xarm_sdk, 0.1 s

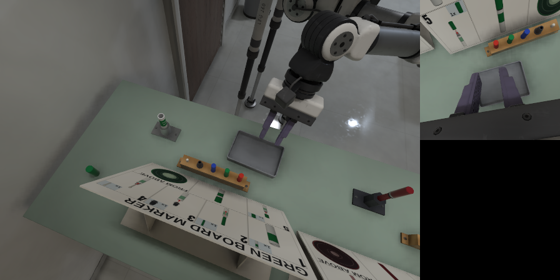R 698 105 204, 43 0 -90, 6 -100 3, 28. Camera 974 95 644, -39 -22 -89, -52 86 2
arm.set_servo_cartesian([698.2, 104.6, 204.4, 178.1, -25.1, 4.3])
arm.set_gripper_position(213)

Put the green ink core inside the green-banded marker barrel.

arm.set_servo_cartesian([734.0, 73.5, 186.4, 179.3, -24.7, 4.4])
